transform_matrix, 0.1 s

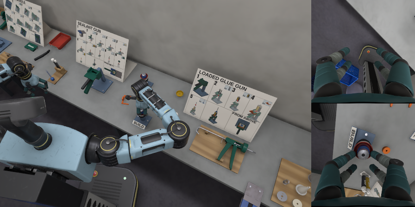R 408 -284 121, -1 0 -100, 100 -3 -1, 31, tips 18 -24 131, 19 24 131, -19 24 131, -19 -24 131. L 421 328 191, 0 0 -100, 34 -94 0, 59, tips 19 37 131, 19 -38 131, -19 -37 131, -19 37 131. Base. Camera -160 -485 1180, 50 12 -86, 15 -99 -5
right matrix: 0.026 1.000 -0.007 0.408 1.000 -0.026 0.000 -0.284 -0.001 -0.007 -1.000 0.121; gripper: 0.031; thumb: 0.018 -0.024 0.131; index: 0.019 0.024 0.131; middle: -0.019 0.024 0.131; ring: -0.019 -0.024 0.131
left matrix: 0.940 0.341 -0.004 0.421 0.341 -0.940 -0.004 0.328 -0.005 0.002 -1.000 0.191; gripper: 0.059; thumb: 0.019 0.037 0.131; index: 0.019 -0.038 0.131; middle: -0.019 -0.037 0.131; ring: -0.019 0.037 0.131
base: 0.000 0.000 0.000

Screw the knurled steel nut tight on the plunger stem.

right matrix: -0.574 0.819 0.002 0.420 0.819 0.574 -0.001 -0.280 -0.002 0.001 -1.000 0.122; gripper: 0.032; index: 0.019 0.023 0.131
left matrix: 0.940 0.341 -0.004 0.421 0.341 -0.940 -0.005 0.328 -0.005 0.003 -1.000 0.191; gripper: 0.058
